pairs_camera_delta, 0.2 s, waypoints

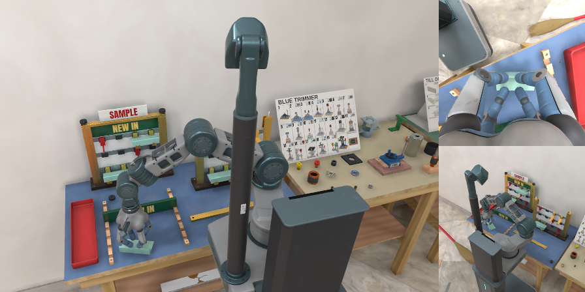R -305 345 1329, -2 83 55, -64 -43 63, 26, tips 0 -22 157, 22 0 158, 0 22 157, -22 0 157. Base. Camera 1096, 2 -83 -55

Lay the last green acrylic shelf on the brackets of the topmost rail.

position x=+0 y=+9 z=+6 rotation rx=+0.0 ry=+0.2 rz=+0.1 grip=+1 thumb thumb_x=+0 thumb_y=+0 thumb_z=+0 index index_x=+0 index_y=+0 index_z=+0 middle middle_x=+0 middle_y=-1 middle_z=+0 ring ring_x=+0 ring_y=+0 ring_z=+0 | base forward=+0 left=+0 turn_left=+0.0
